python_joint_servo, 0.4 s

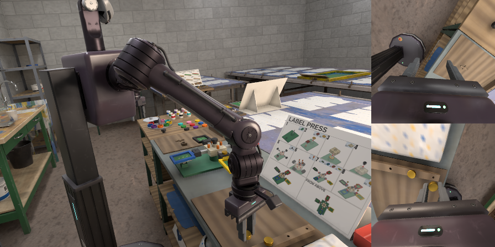R joints 69 121 -113 89 -49 11 -24, 90 -661 94, 0 0 -100, -100 10 0, 24. L joints 123 70 -131 129 -75 2 59, 355 287 213, 0 0 -100, 100 5 0, 70. Torso joints 814. Base. Camera -350 -961 575, 63 72 -29, 73 -67 -9
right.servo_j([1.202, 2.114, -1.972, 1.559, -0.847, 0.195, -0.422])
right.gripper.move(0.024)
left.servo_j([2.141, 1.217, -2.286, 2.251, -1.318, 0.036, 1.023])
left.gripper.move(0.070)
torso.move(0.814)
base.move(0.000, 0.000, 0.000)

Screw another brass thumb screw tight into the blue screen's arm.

right.servo_j([1.091, 2.146, -1.832, 1.848, -0.862, 0.076, -0.755])
right.gripper.move(0.014)
left.servo_j([2.140, 1.216, -2.286, 2.250, -1.317, 0.036, 1.023])
